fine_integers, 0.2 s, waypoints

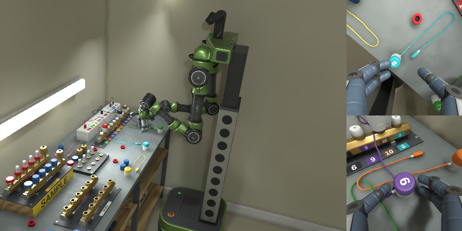R 504 -137 36, 61 -42 -67, -50 -86 9, 50, tips 0 -34 146, 12 33 147, -12 33 147. L 401 203 143, 0 0 -100, 64 -77 0, 49, tips 0 34 145, 12 -32 146, -12 -33 146. Base. Camera -162 2007 1119, 18 -89 -41, -96 -24 10
50368,-13693,3564,25601,-6275,10861,5000,0,-3394,14572,1152,3314,14685,-1151,3317,14656,40065,20307,14278,29480,10751,-54,4921,0,3387,14530,1152,-3235,14596,-1152,-3252,14610,0,0,0

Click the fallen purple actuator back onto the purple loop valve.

50637,-13804,4170,28121,-4643,7509,5070,0,-3385,14577,1151,3378,14606,-1152,3369,14624,39995,20345,14296,29556,10704,-71,4965,0,3413,14533,1152,-3262,14598,-1152,-3280,14612,35,-37,1
